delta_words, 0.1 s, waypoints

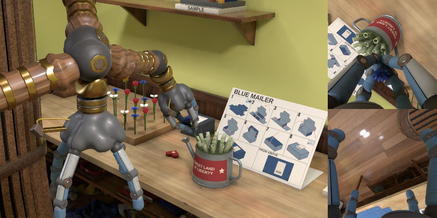R -138 489 854, 0 100 0, 49 0 87, 195, tips 0 -110 179, 109 0 179, 0 109 179, -109 0 179. L 108 595 1483, 46 86 19, -66 48 -57, 1, tips 0 10 179, 10 0 180, 0 -10 179, -11 0 179. Camera 816, 1 34 94, 100 -2 0

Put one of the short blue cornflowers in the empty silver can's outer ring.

R right 0 tipaway 0 L right 4 down 10 away 2 tipleft 1 close 1t500495497i492500496m499508495r509500495
